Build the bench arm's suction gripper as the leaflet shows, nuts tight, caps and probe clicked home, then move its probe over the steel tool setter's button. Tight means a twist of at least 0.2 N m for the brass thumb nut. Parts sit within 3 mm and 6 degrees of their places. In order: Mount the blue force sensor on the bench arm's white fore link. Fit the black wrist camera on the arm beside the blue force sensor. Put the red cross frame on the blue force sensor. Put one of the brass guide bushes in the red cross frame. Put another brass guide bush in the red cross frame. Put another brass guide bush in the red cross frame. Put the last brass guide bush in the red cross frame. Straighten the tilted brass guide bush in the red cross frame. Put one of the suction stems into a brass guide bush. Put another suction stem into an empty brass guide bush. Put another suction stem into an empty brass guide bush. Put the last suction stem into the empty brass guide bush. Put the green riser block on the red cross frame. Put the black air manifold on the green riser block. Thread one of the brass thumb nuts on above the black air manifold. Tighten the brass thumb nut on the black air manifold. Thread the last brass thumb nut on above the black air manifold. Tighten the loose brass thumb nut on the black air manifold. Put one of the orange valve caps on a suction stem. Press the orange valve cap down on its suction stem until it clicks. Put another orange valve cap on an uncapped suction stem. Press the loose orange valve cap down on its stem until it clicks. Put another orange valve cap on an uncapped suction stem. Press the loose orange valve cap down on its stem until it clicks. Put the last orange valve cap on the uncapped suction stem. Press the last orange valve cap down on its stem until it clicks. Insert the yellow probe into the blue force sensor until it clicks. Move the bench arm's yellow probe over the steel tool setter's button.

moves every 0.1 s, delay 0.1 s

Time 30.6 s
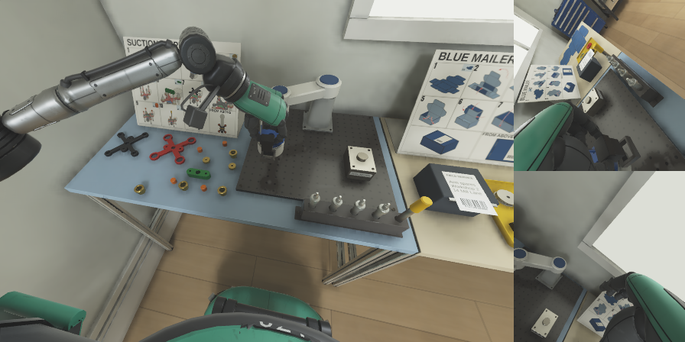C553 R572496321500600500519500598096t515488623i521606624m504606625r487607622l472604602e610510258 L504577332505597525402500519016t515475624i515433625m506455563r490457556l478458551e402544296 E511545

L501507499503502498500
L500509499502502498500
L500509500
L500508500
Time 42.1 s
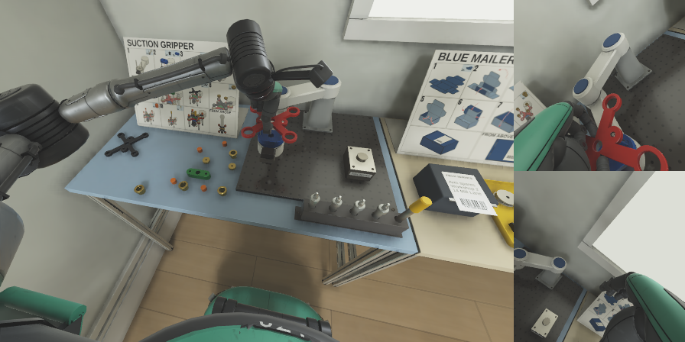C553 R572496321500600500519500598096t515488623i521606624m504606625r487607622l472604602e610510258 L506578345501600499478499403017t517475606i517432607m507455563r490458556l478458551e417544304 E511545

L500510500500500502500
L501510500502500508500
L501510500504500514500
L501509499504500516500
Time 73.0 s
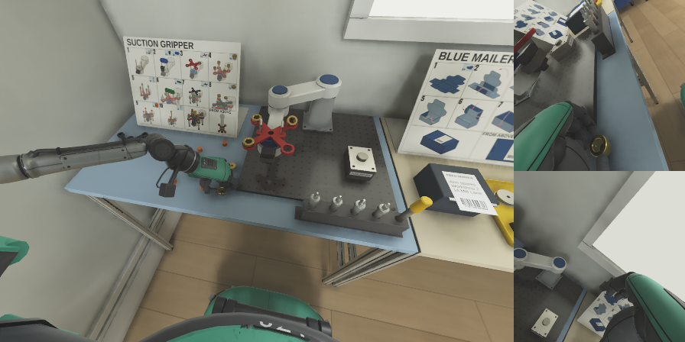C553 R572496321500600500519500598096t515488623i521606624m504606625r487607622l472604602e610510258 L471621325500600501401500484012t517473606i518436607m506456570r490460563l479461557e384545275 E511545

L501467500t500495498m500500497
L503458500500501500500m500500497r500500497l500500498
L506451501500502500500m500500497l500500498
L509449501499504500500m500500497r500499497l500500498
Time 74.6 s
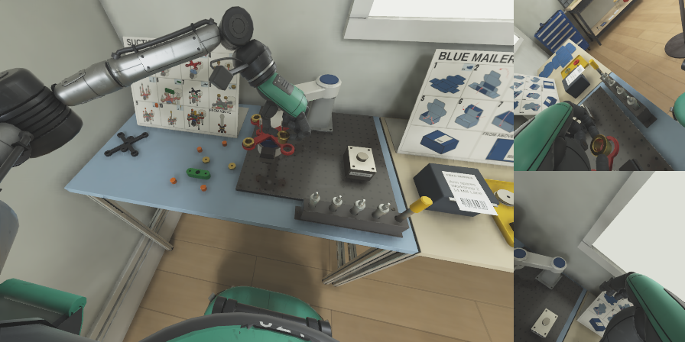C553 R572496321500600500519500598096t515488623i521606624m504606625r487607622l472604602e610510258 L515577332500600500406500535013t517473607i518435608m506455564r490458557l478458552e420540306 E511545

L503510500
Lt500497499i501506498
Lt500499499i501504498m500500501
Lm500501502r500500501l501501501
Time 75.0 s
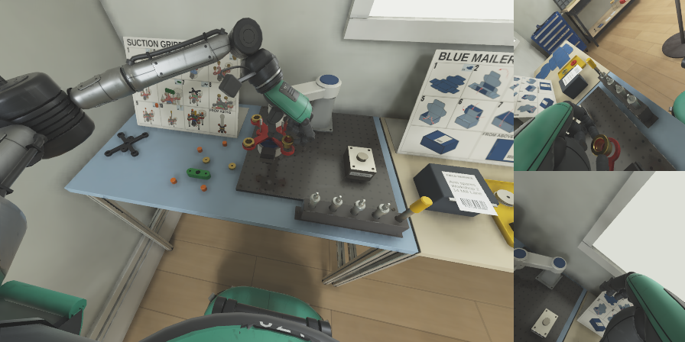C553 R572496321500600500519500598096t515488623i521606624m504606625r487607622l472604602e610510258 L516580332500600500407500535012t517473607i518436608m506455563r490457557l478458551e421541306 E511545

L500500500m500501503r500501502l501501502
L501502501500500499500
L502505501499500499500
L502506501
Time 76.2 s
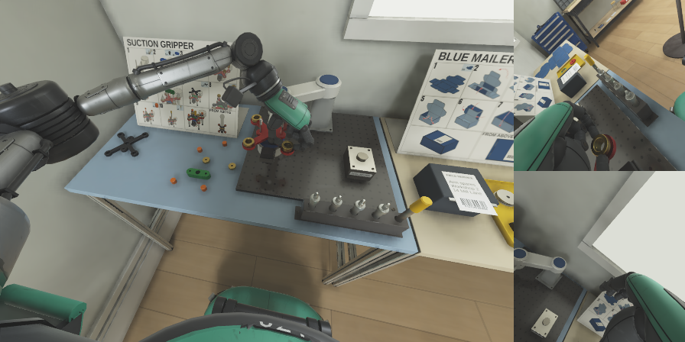C553 R572496321500600500519500598096t515488623i521606624m504606625r487607622l472604602e610510258 L517585332501600499406501535012t517473607i518436608m506456566r490458559l478459553e421543306 E511545

L500500499t500499499i500502499
Lt500499500i500501500
Lt500501500i500499500
L500497500t500502500i500499500
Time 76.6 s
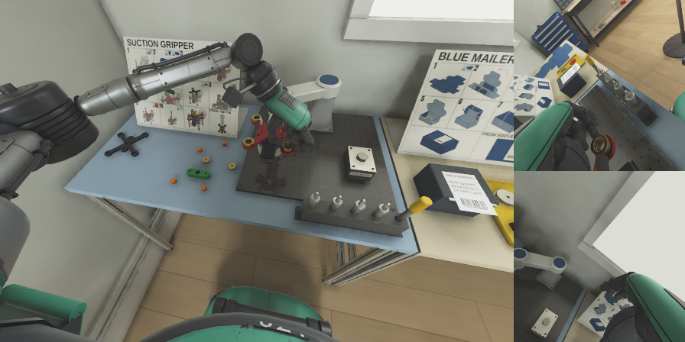C553 R572496321500600500519500598096t515488623i521606624m504606625r487607622l472604602e610510258 L517585332501600500406501535013t517473607i517435608m506456566r490458559l478459553e421543306 E511545

L500490500t500503500i500498499
L500482500t500504500i500497499
L500477499t499508501i499491500m500500503r500500502l500500502
L500476500t499505499m500500505r500502503l500500503
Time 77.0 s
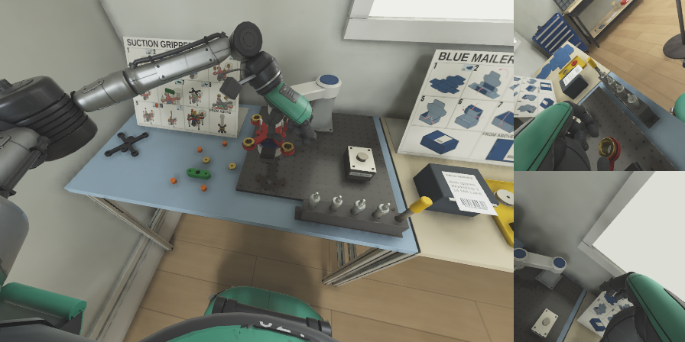C553 R572496321500600500519500598096t515488623i521606624m504606625r487607622l472604602e610510258 L517580332501600500406501535018t517477607i517432607m506456566r490458559l478459553e421542306 E511545

L500484500t499503499m500500506r500503504
Lm500500505r500502503e500495501
Lr500500502l500500502
Lm500500502r500500502
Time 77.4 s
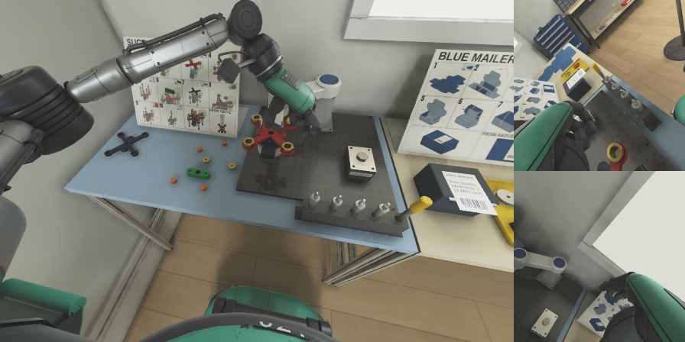C553 R572495321500600500519500598096t515488623i521606624m504606625r487607622l472604602e610510258 L517574332501600500407501535026t516481606i517425608m506456573r490461563l478459557e421539307 E511545

Lr500500502
Lt501502504i500497505m500500504r500500502l500501501
Lt503509513i501487515m499497522r500499502l501501502
Lt501519517i503477516m498476542r500499501
Lt498526512i505476510m500451544
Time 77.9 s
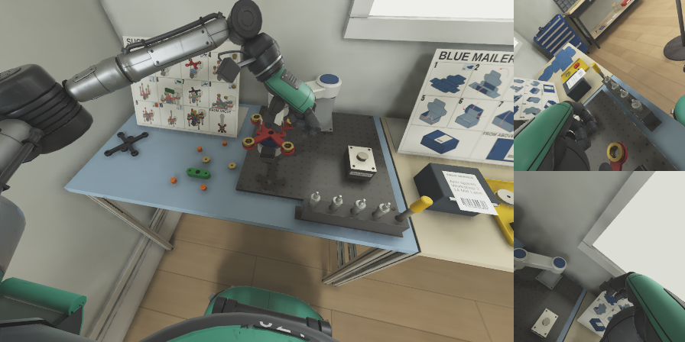C553 R572495321500600500519500598096t515488623i521606624m504606625r487607622l472604602e610510258 L517574332501600500406501535036t518487615i517415619m506456588r490460566l478460559e421539307 E511545

Lt498521504i505487503m501442528l500501500
Lt499511500i505494500m502463509
Lt499505499i503498499m501481500
hold
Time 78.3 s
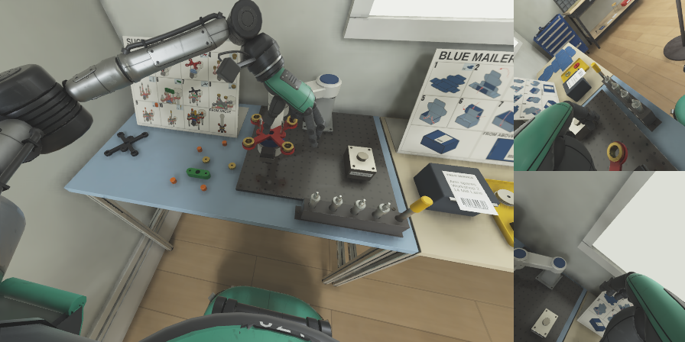C553 R572495321500600500519500598096t515488623i521606624m504606625r487607622l472604602e610510258 L517574332501600499406501535096t516511623i523396625m506399626r490460566l479461559e421539307 E511545

Lm500496500
L501495498500502500500t500492501i500502500m500506500
L503485495500505500500t500486501i500507499m500513500
L507481488500510500500t500485501i500508499
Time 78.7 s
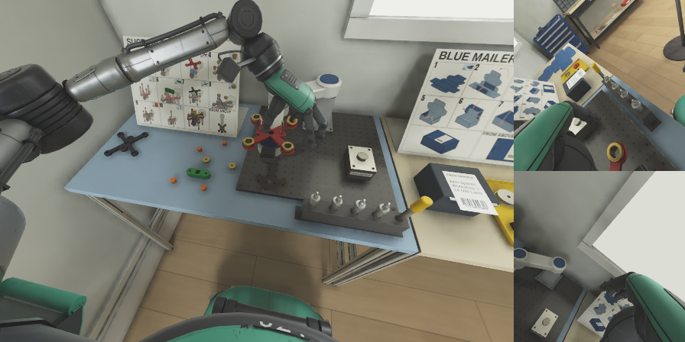C553 R572495321500600500519500598096t515488623i521606624m504606625r487607622l472604602e610510258 L517573331501600499407501537093t515508624i523401626m506398625r490460566l479461559e422538307 E511545

L513491476500517500500t500487500i500506499m500512500
L518504467501524500500t500487500i500507499m500512500
L520515464501527500500t500486500i500512500m500512500e525506505
L519521465500527500500t500494500i500512500m500512500
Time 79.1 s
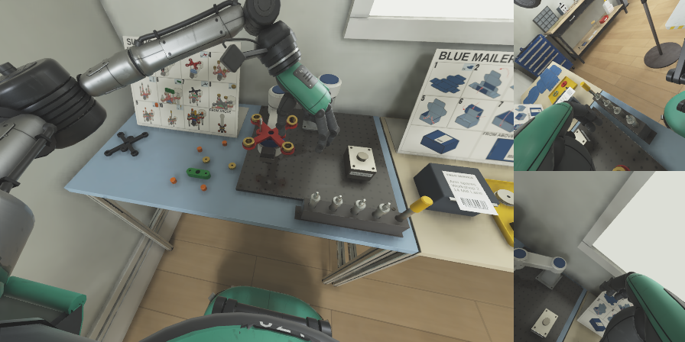C553 R572495321500600500519500598096t515488623i521606624m504606625r487607622l472604602e610510258 L523571321501600500421501561063t515490624i523411625m506414625r490460566l479461559e431539309 E511545

L518526467500526500500t500497500i500511500m500505500
L516530471500522500500t500498500i500505500m500504500
L512531479500516500500i500503500
L507530487500509500500m500502500
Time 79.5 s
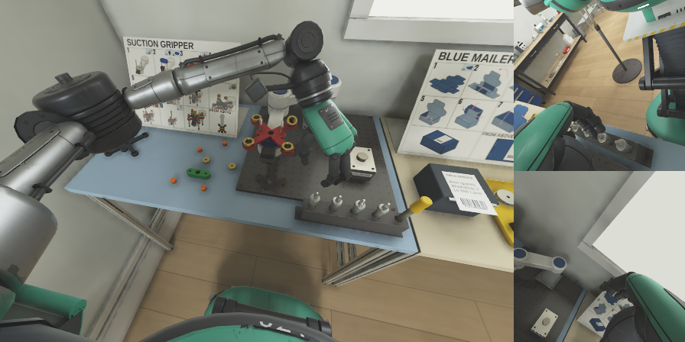C553 R572496321500600500519500598096t515488623i521606624m504606625r487607622l472604602e610510258 L530583308501600500447500585047t515484624i523423625m506423625r490460566l479461559e441545310 E511545

L502525494500504500500t499500500e504508499
L500518498t500498500i500501500m500501500
L500508500t500499500
hold
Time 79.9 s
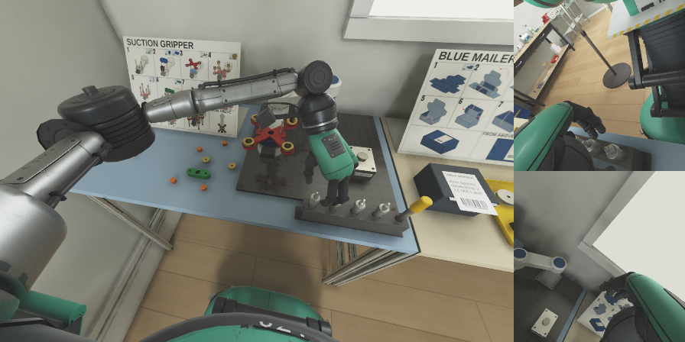C553 R572495321500600500519500598096t515488623i521606624m504606625r487607622l472604602e610510258 L531592306501600500452500588044t515483624i523424625m506424625r490460566l479461559e442548309 E511545

hold
L500500500
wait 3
L500504500t500496500i500504500m500504500
L500509499t500495500i500505500m500505500
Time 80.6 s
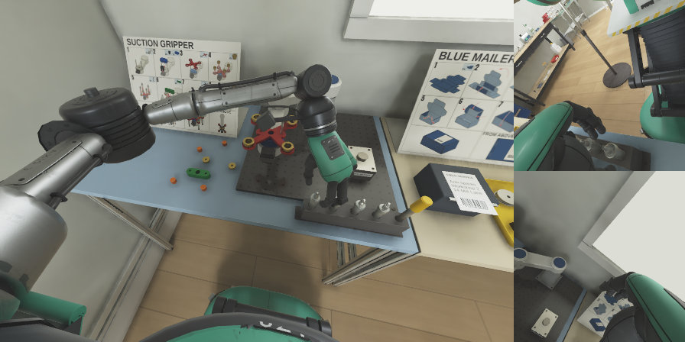C553 R572495321500600500519500598096t515488623i521606624m504606625r487607622l472604602e610510258 L531593306501600500452500587042t515482624i523425625m506425625r490460566l479461559e442548309 E511545

L500512499i500505500
L500511500t500496500i500505500m500505500
L500508500t500496500i500505500m500505500
L500505500t500496500i500505500m500505500
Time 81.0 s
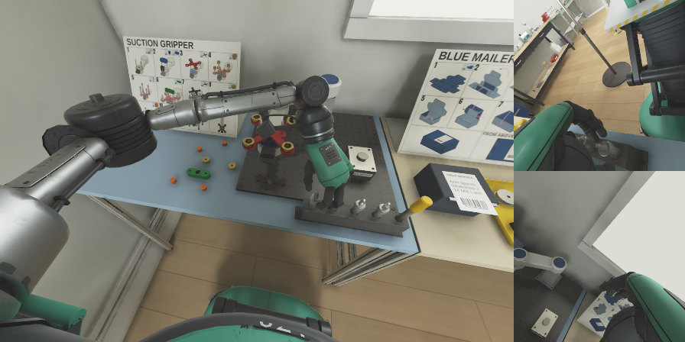C553 R572496321500600500519500598096t515488623i521606624m504606625r487607622l472604602e610510258 L531598306501600500451500587030t515476624i523432625m506432625r490460566l479461559e442550309 E511545

Lt500496500i500505500m500505500
Lt500496500i500505500m500505500
L500500499t500495500i500505500m500505500
Lt500495500i500505500m500505500
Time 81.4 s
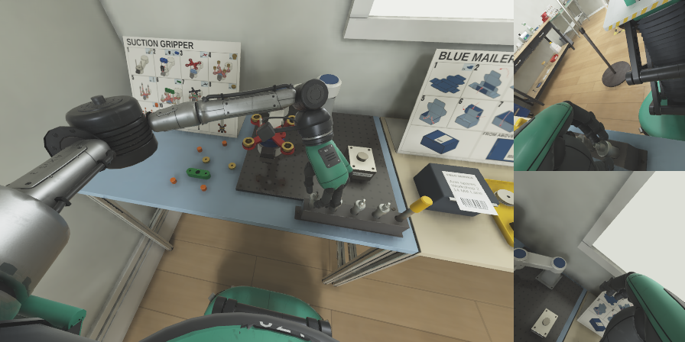C553 R572495321500600500519500598096t515488623i521606624m504606625r487607622l472604602e610510258 L532598306501600500452500587020t515472625i523437626m506437625r490460566l479461559e442551309 E511545

Lt500495500i500501500m500505500
Lt500499500i500502500m501500500
Lt500495499i500503499m500501499
Lt500491497i499506498m500503498r500500497l501499498
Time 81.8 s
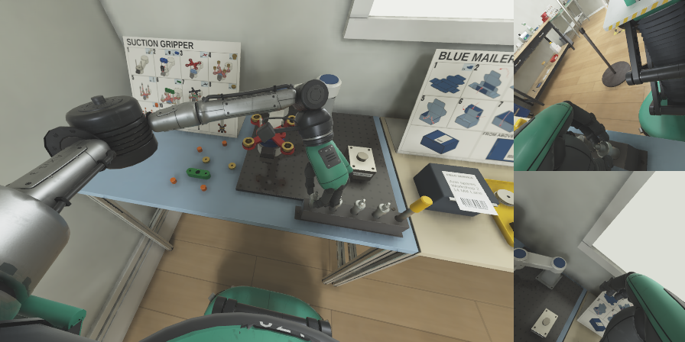C553 R572495321500600500519500598096t515488623i521606624m504606625r487607622l472604602e610510258 L532598306501600500452500587016t515470625i524439626m507439625r490460566l479461559e442551309 E511545

Li499505498
Lt501491497i499506498m500505498r500500497l501500497
Lt501493499i500504499m500504499l500500499
Lt500498500i500501500m500501500r500500501l500500501
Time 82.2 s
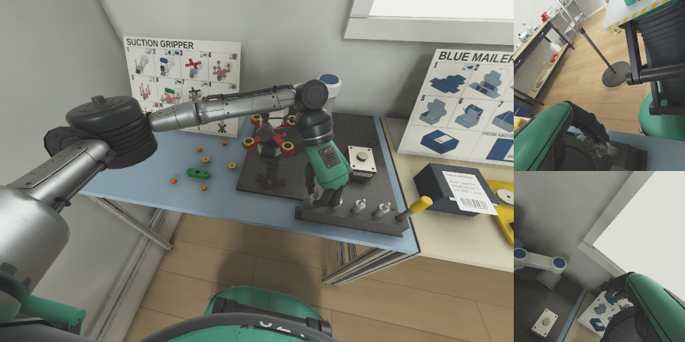C553 R572495321500600500519500598096t515488623i521606624m504606625r487607622l472604602e610510258 L532598306501600500452500587014t515469624i524440625m507440625r490460563l479461557e442551309 E511545

L500500500t500501500i500499500m500499500
L500500500t500501500i499498500m500498500
L500498500t500502500i500498500m500498500
L500490500t500502500i500497500m500497500
L500482500t500506500i500494500m500494500
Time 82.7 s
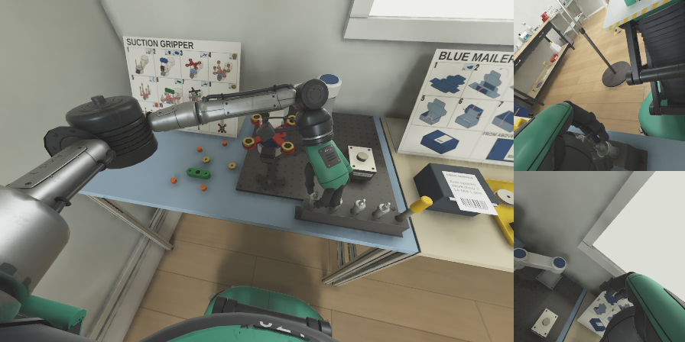C553 R572496321500600500519500598096t515488623i521606624m504606625r487607622l472604602e610510258 L532597306501600500451500587019t515471625i524437626m507437625r490460564l479460558e442550309 E511545

L500477500t500507500i500492500m500492500r500500501l500500501
L500477500t500505500m500493500
L500485500r500500501
L500494499r500500501
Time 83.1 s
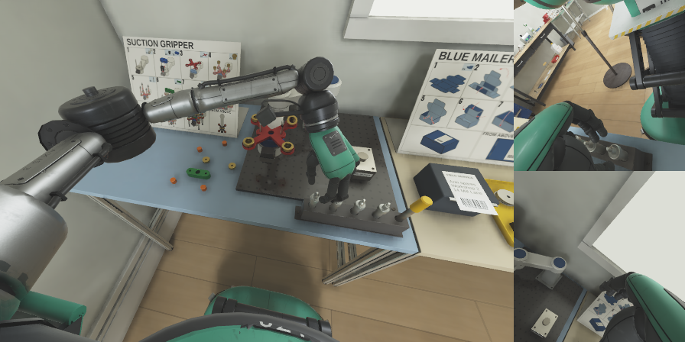C553 R572495321500600500519500598096t515488623i521606624m504606625r487607622l472604602e610510258 L532588306501600500451500587033t515477625i524429626m507429625r490460565l479460559e443547310 E511545

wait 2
L500500500
Ll500501501
Lt500501500i499498500m500501500
Lt500508501i498490501m499509494
Lt500520501i496478501m498524477
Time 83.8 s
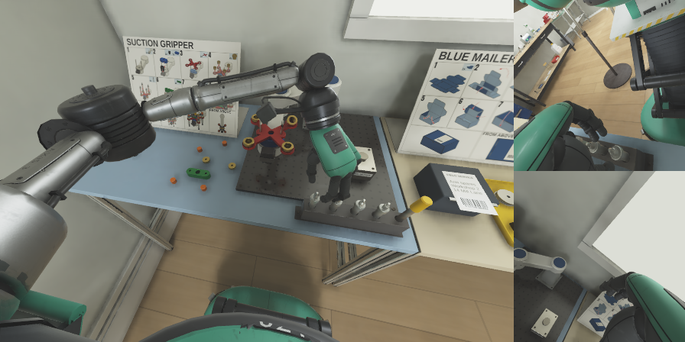C553 R572495321500600500519500598096t515488623i521606624m504606625r487607622l472604602e610510258 L532588306501600500452500587035t515478625i523428626m507429625r490460566l478461560e443547310 E511545

Lt501529499i494472499m499524462
Lt501527497i495477497m499515462
Li495486496m500506476
Li497495498m501502490
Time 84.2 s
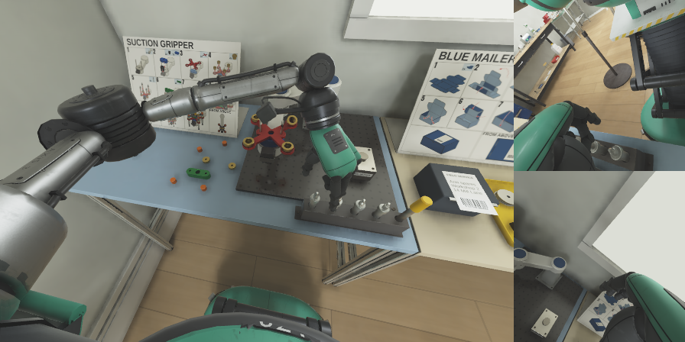C553 R572495321500600500519500598096t515488623i521606624m504606625r487607622l472604602e610510258 L532588306501600500452500587067t515508624i518398625m505455584r490460566l478461560e443547310 E511545

Li498498499m501501494
Lm501500495
L500499500t499494502i499506502
L499489503501499501500t500487502i500514502e499491501
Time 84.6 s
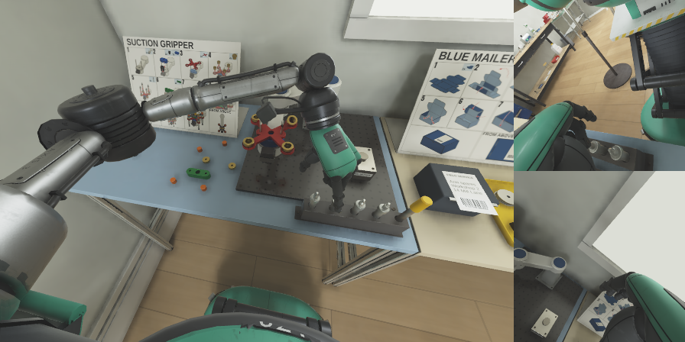C553 R572495321500600500519500598096t515488623i521606624m504606625r487607622l472604602e610510258 L532588306501600500452500587072t515512623i515395624m506456575r490460566l478461560e443547310 E511545

L498476506502496501500t500484500i500517497e497484502
L496468516506489500500t500488498i500512495e491479503
L494467527509482500500t500492494i500509488e484477502
L492471535512477500500t500491488i501509486
